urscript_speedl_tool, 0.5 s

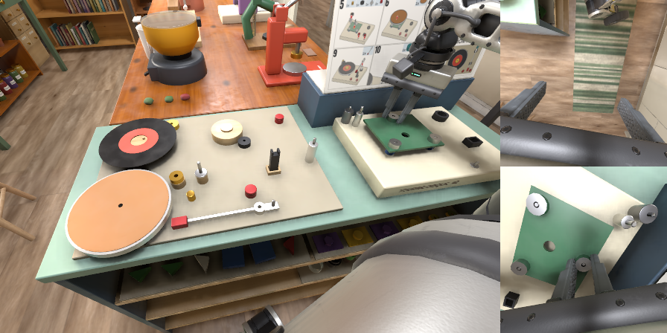R 339 316 449, 0 100 0, -75 0 66, 23. L -430 182 -52, 0 100 0, 3 0 -100, 110. Base. Head -32 48. Camera 392, 0 74 67, 100 0 0

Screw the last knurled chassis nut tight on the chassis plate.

speedl(in_tool([0.000, 0.000, 0.000, 0.00, 0.00, 1.93]), a=5) # right
rq_move(179) # right
speedl(in_tool([0.000, 0.000, 0.000, 0.00, 0.00, 0.00]), a=5) # left
rq_move(0) # left
set_base([0.000, 0.000, 0.000])
set_head([0.00, 0.00])
